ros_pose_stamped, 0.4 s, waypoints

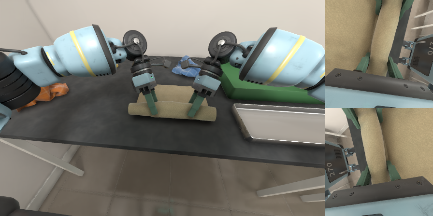R 520 -64 35, -46 34 -82, 88 1 -48, 44. L 518 60 34, -45 -35 -82, -88 0 48, 47. Base. Head 6 46. Camera 252 8 315, 69 7 -72, 10 -100 0
right_pose: {position: {x: 0.5198, y: -0.0643, z: 0.0347}, orientation: {x: -0.703, y: -0.646, z: 0.057, w: 0.292}}
right_gripper: {position: 0.0435}
left_pose: {position: {x: 0.5183, y: 0.0599, z: 0.0341}, orientation: {x: 0.706, y: -0.643, z: -0.050, w: 0.293}}
left_gripper: {position: 0.0473}
base: {forward: 0.0000, left: 0.0000, turn_left: 0.000}
head: {pan: 0.099, tilt: 0.800}

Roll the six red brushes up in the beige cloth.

right_pose: {position: {x: 0.5219, y: -0.0631, z: 0.0372}, orientation: {x: -0.690, y: -0.605, z: 0.143, w: 0.369}}
right_gripper: {position: 0.0412}
left_pose: {position: {x: 0.5208, y: 0.0602, z: 0.0364}, orientation: {x: 0.694, y: -0.602, z: -0.138, w: 0.370}}
left_gripper: {position: 0.0448}
base: {forward: -0.0001, left: 0.0000, turn_left: 0.000}
